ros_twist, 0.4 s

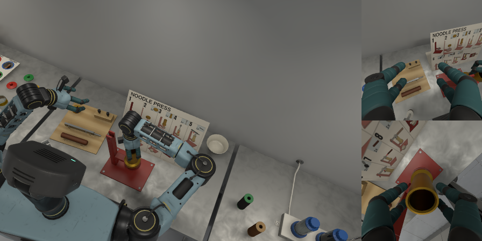R 413 -84 225, -1 0 -100, -87 -50 1, 54, tips 19 -35 131, 19 35 131, -19 36 131, -19 -35 131. L 500 170 380, 63 -30 -71, -44 -90 -1, 62, tips 19 39 131, 19 -39 131, -19 -40 131, -19 40 131. Base. Camera -96 -274 1281, 57 1 -82, 21 -97 13

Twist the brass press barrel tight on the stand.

right_twist: {linear: {x: 0.001, y: -0.001, z: 0.002}, angular: {x: -0.01, y: -0.01, z: 0.54}}
right_gripper: {position: 0.054}
right_thumb: {thumb_x: 0.000, thumb_y: 0.000, thumb_z: 0.000}
right_index: {index_x: 0.000, index_y: 0.000, index_z: 0.000}
right_middle: {middle_x: 0.000, middle_y: 0.000, middle_z: 0.000}
right_ring: {ring_x: 0.000, ring_y: 0.000, ring_z: 0.000}
left_twist: {linear: {x: 0.000, y: 0.000, z: 0.000}, angular: {x: 0.00, y: 0.00, z: 0.00}}
left_gripper: {position: 0.062}
left_thumb: {thumb_x: 0.000, thumb_y: 0.000, thumb_z: 0.000}
left_index: {index_x: 0.000, index_y: 0.000, index_z: 0.000}
left_middle: {middle_x: 0.000, middle_y: 0.000, middle_z: 0.000}
left_ring: {ring_x: 0.000, ring_y: 0.000, ring_z: 0.000}
cmd_vel: {linear: {x: 0.000, y: 0.000}, angular: {z: 0.000}}
